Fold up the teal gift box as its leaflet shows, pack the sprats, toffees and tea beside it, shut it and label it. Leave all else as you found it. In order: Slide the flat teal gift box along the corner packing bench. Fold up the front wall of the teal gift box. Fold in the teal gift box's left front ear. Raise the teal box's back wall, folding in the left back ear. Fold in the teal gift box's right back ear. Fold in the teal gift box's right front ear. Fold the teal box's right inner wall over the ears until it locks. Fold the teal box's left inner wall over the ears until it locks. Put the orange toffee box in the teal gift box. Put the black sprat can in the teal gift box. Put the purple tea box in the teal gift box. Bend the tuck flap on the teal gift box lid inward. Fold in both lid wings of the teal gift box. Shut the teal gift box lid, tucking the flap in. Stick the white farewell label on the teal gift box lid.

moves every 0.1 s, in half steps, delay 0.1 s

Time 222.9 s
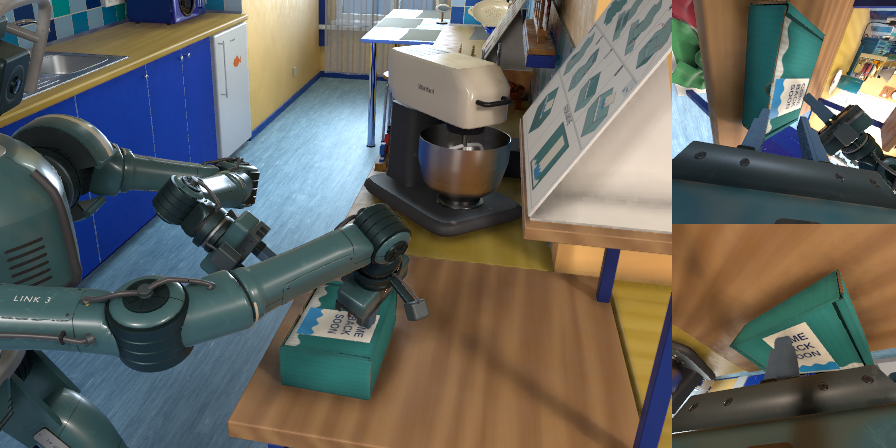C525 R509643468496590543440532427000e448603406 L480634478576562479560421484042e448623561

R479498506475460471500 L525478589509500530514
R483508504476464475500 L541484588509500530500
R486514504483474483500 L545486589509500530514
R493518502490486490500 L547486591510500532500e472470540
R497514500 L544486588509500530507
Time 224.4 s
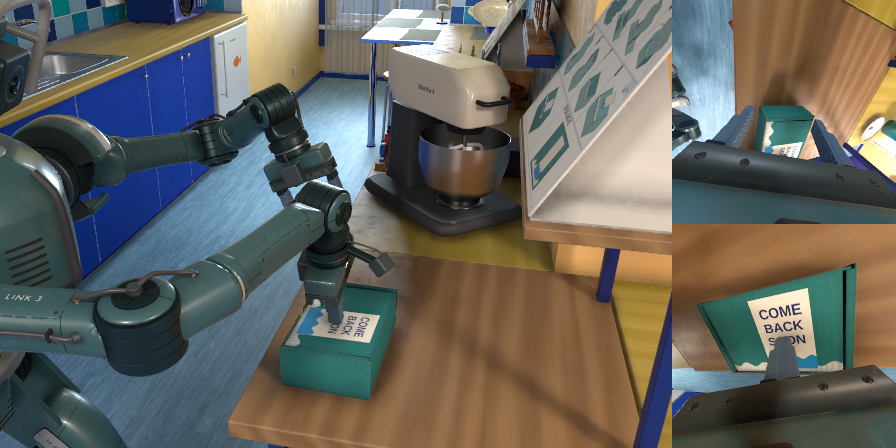C525 R498644471508597523475525406000e447600400 L494626519539591488588459475080e436610581

R478514508
R492514504
R494498501
R489484501
R479490506
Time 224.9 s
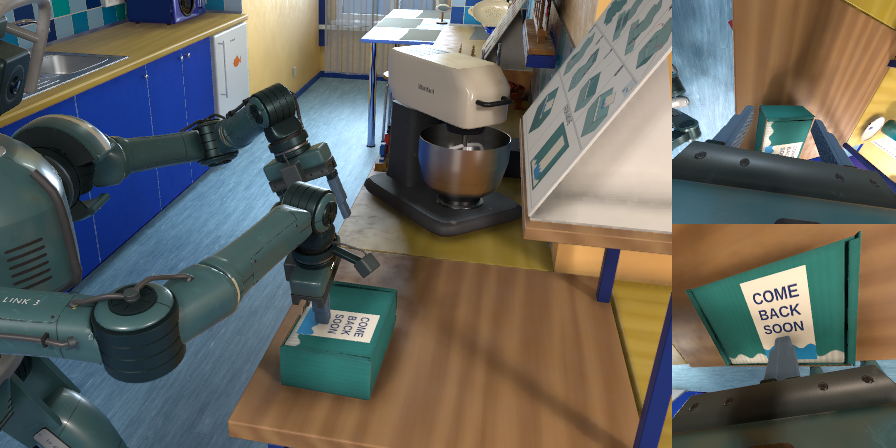C525 R493645473508597523475525406000e447601398 L494626519539591488588459475080e436610581

R472506508
R481514505
R493512502
R499494502
R500472497502500501515
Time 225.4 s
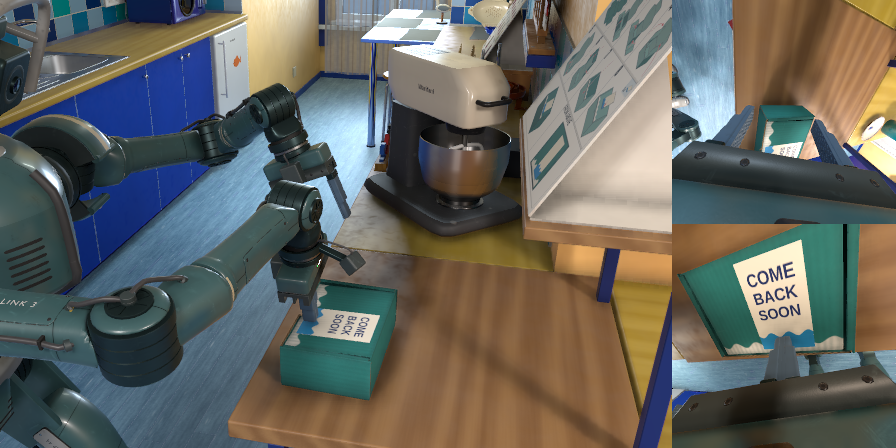C525 R488646474509597523475525406000e446601397 L493626519539591488588459475080e436610581

R498458480502502501500
R496456458503504500532
R492462431506506499500
R489472410506508499535
R486478400507508501500
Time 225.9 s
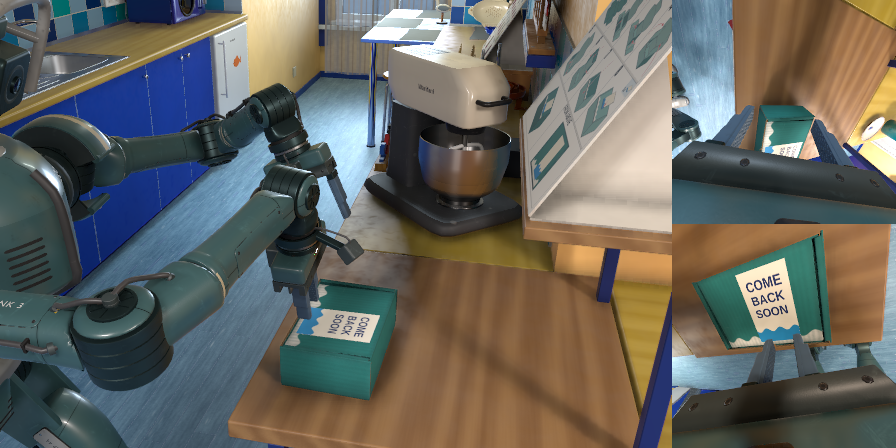C525 R487637465509596525472527408031e444598388 L493626519539591488588459475080e436610581

R486478400507508501538
R488478402507510501500
R488478402507510501530
R489482410504508501500
R492484426504506501500
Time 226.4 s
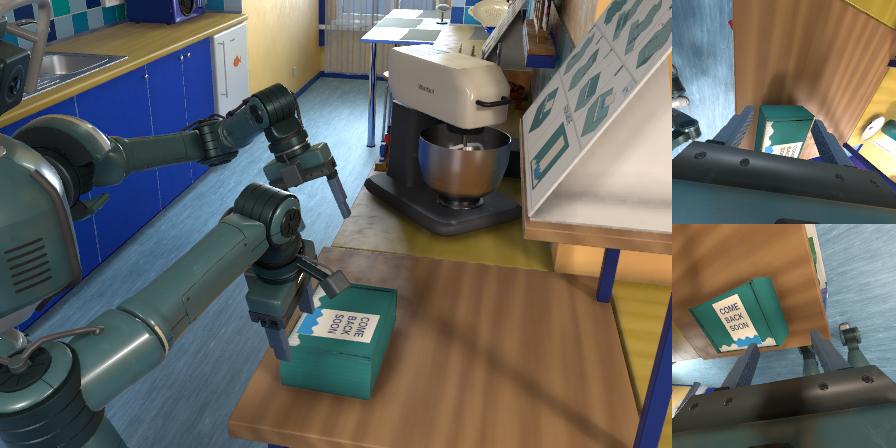C525 R484630439512594531465533413076e432599365 L493626519539591488588459475080e436610581

R495490459
R499498486
L500500500
hold
R500500500
